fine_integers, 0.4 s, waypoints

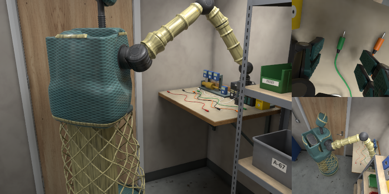R 496 -776 47, -1 0 -100, -73 68 0, 70. Base. Camera -1254 -851 564, 88 39 -28, 40 -92 -2
49587,-77632,4665,12451,-28778,-35,7013,0,0,0

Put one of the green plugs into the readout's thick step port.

49675,-78173,1637,12436,-28786,-69,2473,5,0,3
